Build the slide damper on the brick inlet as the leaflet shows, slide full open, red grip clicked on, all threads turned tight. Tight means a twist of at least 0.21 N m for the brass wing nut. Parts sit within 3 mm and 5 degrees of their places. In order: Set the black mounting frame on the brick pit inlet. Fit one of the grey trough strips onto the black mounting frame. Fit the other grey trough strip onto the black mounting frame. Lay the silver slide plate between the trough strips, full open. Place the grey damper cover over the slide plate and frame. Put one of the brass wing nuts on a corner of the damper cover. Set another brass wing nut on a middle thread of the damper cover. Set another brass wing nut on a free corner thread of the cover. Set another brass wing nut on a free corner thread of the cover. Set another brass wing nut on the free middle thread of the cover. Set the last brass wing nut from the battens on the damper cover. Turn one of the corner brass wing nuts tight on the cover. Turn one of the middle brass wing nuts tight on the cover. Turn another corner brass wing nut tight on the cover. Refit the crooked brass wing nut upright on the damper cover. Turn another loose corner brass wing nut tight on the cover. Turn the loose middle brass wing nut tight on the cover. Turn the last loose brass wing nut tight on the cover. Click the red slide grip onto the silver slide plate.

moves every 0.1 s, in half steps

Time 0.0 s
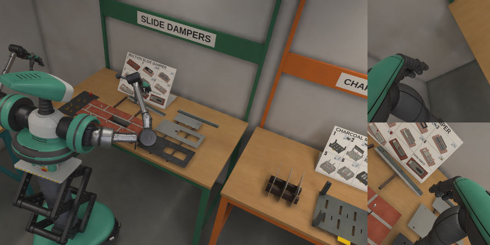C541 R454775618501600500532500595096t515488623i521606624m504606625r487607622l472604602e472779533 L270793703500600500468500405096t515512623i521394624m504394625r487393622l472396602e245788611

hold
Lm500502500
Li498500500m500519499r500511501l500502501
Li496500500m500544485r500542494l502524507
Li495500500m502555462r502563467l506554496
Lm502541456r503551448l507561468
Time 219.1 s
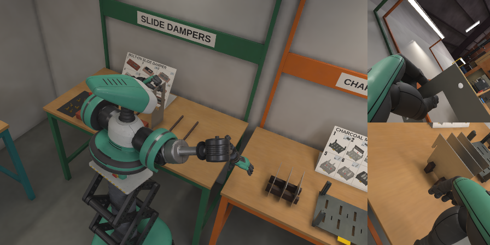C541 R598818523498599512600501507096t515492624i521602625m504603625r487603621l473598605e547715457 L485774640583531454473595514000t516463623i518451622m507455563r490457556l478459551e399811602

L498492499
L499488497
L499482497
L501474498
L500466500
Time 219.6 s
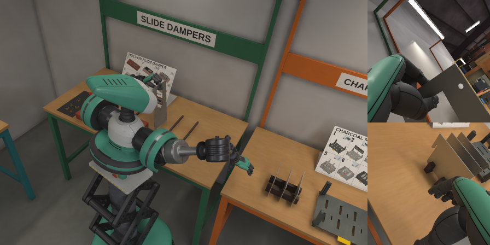C541 R598818523498599512600501507096t515492624i521602625m504603625r487603621l473598605e547715457 L485771640583531454473595515000t516463623i518451622m507455563r490457556l478459551e399810603

L498458499
L498452499e497484516
L498450499e496482518
L498450499
L499448497
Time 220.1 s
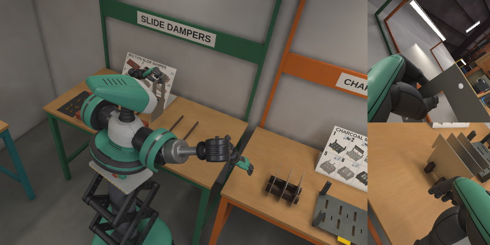C541 R598818523498599512600501507096t515492624i521602625m504603625r487603621l473598605e547715457 L485759640583531454473595515000t516463623i518451622m507455563r490457556l478459551e399806607

L499450497
L498454499
L498464499
L498470499
L498480499t500488496i500504498
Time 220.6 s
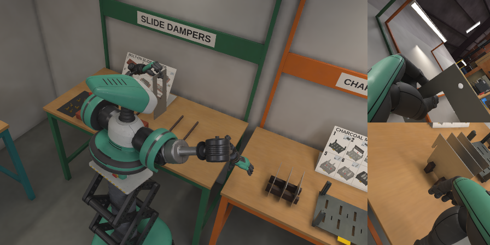C541 R598818523498599512600501507096t515492624i521602625m504603625r487603621l473598605e547715457 L485750640583531454473595515000t516463623i518451622m507455563r490457556l478459551e400803610

L498486499
Li501504498
hold
hold
B500501500
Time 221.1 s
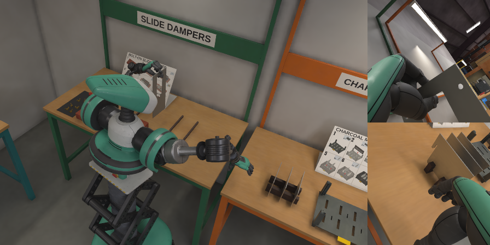C541 R598818523498599512600501507096t515492624i521602625m504603625r487603621l473598605e547715457 L485749640583531454473595515000t516463623i518452622m507455563r490457556l478459551e400802611

B498507500
B496515500
L494496500 B494524500
B493532500
B491539500
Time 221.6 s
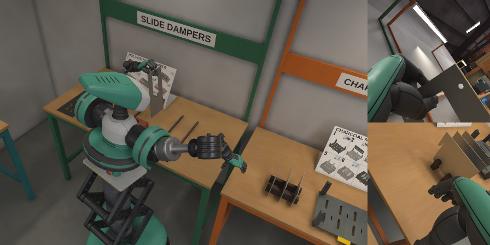C541 R590819527498599513600502507096t515492624i521602625m504603625r487603621l473598605e538715461 L477749644583531454473595515000t516463623i518452622m507455563r490457556l478459551e392802615

L493500502 B490544501
L496496501 B488547501
B488550501
B487553501
B487554501
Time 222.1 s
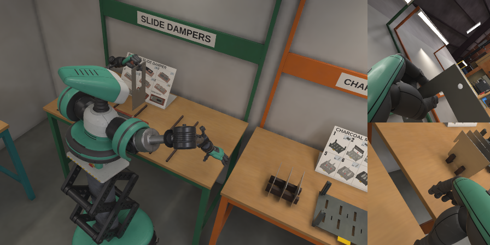C541 R563818539498599512600501507096t515492624i521602625m504603625r487603621l473598605e515715472 L449749656584531455473595515000t516463623i518452622m507455563r490457556l478459551e368802626

B487553500
B488551500
B489547501
B490542501
B491537501
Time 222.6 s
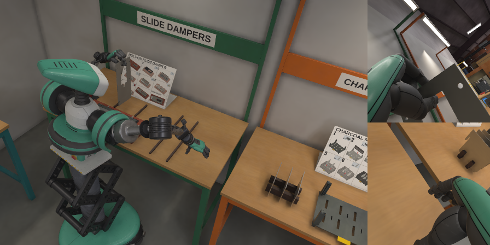C541 R539818551498599512600501507096t515492624i521602625m504603625r487603621l473598605e490715483 L425749667584530455473595514000t516463623i518452622m507455563r490457556l478459551e343802637

B493531500
B495523500
B497514500
B498506501
hold
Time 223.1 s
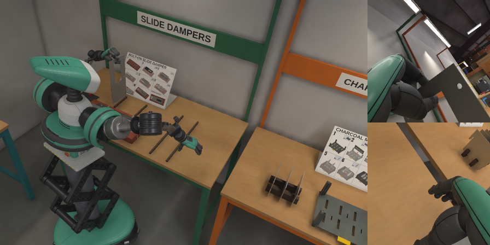C541 R531818555498599512600501507096t515492624i521602625m504603625r487603621l473598605e480715488 L416749672584530455473595514000t516463623i518452622m507455563r490457556l478459551e333802641

hold
hold
hold
hold
hold
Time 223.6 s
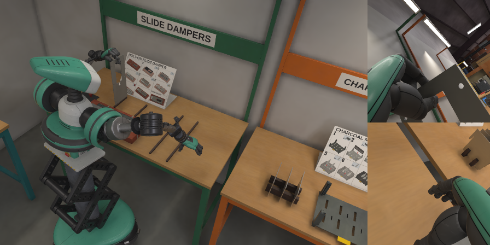C541 R531818555498599512600501507096t515492624i521602625m504603625r487603621l473598605e481715488 L417749671584530455473595514000t516463623i518452622m507455563r490457556l478459551e333802641

hold
hold
R495498502501494498500 L497496497
R489496509501488496500 L491496497
R481494519504480495500 L480494495500498500500
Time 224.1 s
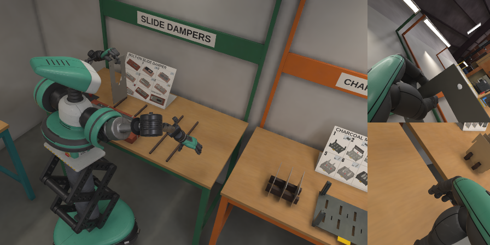C541 R530818556499599513599500513096t515492624i521602625m504603625r487603621l473598605e480715487 L416749671584531455473595514000t516463623i518452622m507455563r490457556l478459551e332803641

R474492525505470491500 L473492493500496500500
R469490527506466489500 L462492489502494501500
R469490529506464489500 L451494487500492500500
R469492529508464490500 L439496485500490500500
R469492529508464490500 L429494484500488500500
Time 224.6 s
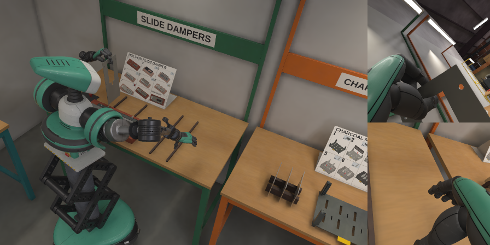C541 R523816563502598518591490540096t515492624i521602625m504603625r487603621l473598605e479717482 L406749669587530461472595512000t516463623i518452622m507455563r490457556l478459551e324806636

R469490529506464489500 L420492481500488500500
R469490529505464491500 L414496479501488503500
R471492530507464492500 L412502478501486503500e446514449
R471492528508464490500 L414506479500486500500e453516446
R471492530508464490500 L424508480500490500500e465516448
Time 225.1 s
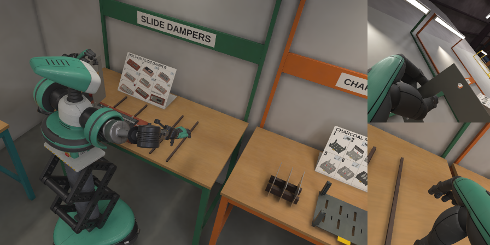C541 R514814572505597525569479569096t515492624i521602625m504603625r487603621l473598605e478722478 L382750663592530474471595508000t516463623i518452622m507455563r490457556l478459551e310811623

R471494530507464492500 L434510483499492502500
R472494531507464492500 L443510487499492502500
R473496529509464493500 L453512488500494500500
R471496528508464494500 L467510491500496500500
R471496530510466495500 L477510492501496503500
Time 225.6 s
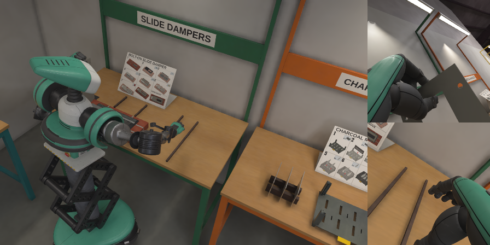C541 R507813580502595532544471585096t515492624i521602625m504603625r487603621l473598605e480728476 L370753661593530479471595506000t516463623i518452622m507455563r490457556l478459551e306814612

R472496531510466495500 L486506497
R472496531510464495500 L494504498500500500500
R473498529510464495500 L498502499
R472500531511464498500
R472500531511464498500
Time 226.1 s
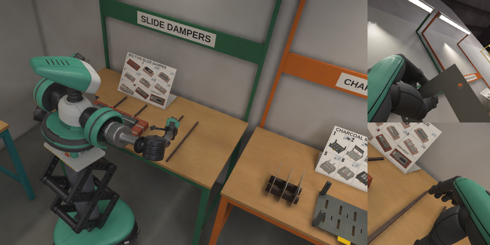C541 R498812590493591540510460591096t515492624i521602625m504603625r487603621l473598605e484737476 L368755660593530480470595506000t516463623i518452622m507455563r490457556l478459551e306815610

R472500531511464498500 L501496498501500503500
R474500531513464500500e519560511
R472502531513464500500
R473502529515464501500
R476504528514466503500
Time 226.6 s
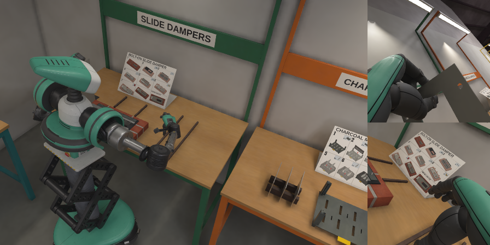C541 R490812598478586546479450584096t515492624i521602625m504603625r487603621l473598605e489755479 L368755660593531480470595506000t516463623i518452622m507455563r490457556l478459551e306815611

R478506528512468502500e490644522
R476506532510466501500e494618542
R474506533510464501500e497592556 L498496499
R472502533513464500500e499574563
R470504532512464502500
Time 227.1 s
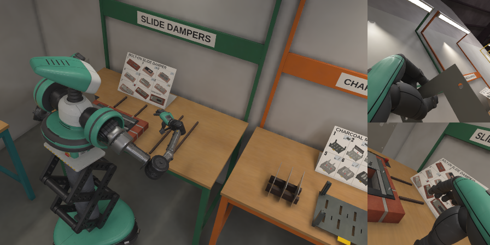C541 R483814607463581545455442568096t515492624i521602625m504603625r487603621l473598605e487785490 L368755660593531480470595506000t516463623i518452622m507455563r490457556l478459551e306815611

R472504531512464502500
R474502531512464502500
R475502529510468501500
R480502523508476501500
R485502514506484500500
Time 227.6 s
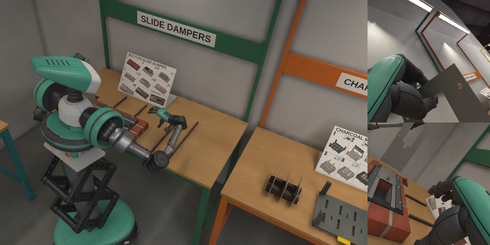C541 R476815614450577539440436548096t515492624i521602625m504603625r487603621l473598605e487795508 L368755661593531480470595506000t516463623i518452622m507455563r490457556l478459551e306815611

hold
R498500499500498500500
hold
hold
hold
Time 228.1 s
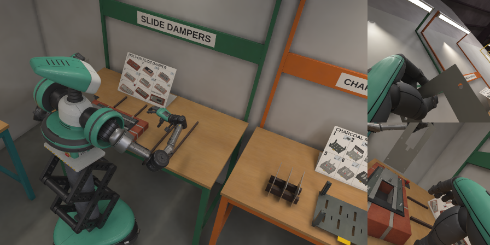C541 R476815614449577539439436546096t515492624i521602625m504603625r487603621l473598605e487795510 L368755660593531480470595506000t515463623i518452622m507455563r490457556l478459551e306815611

hold
R501498498 L498496499
hold
R501500496 L498496499
R501500498 L498496499
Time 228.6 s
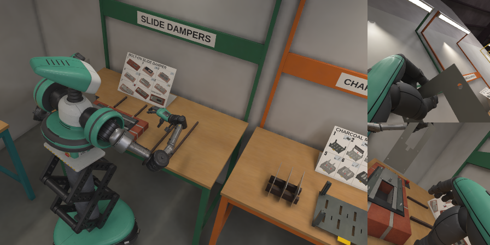C541 R476815614449577539439436547096t515492624i521602625m504603625r487603621l473598605e487795510 L368755661593531480470595506000t516463623i518452622m507455563r490457556l478459551e306815611

hold
hold
L498500499500504500500
L496504501500508500500
L496506501500510500500
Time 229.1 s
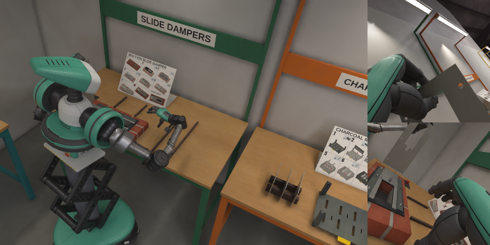C541 R476815614449577539439436547096t515492624i521602625m504603625r487603621l473598605e487795510 L367756661592531477470595507000t516463623i518452622m507455563r490457556l478459551e306815612

L496506501499510502500
L496506501501510503500
L496506501502510501500
L497506501500510500500
L497506503499510502500
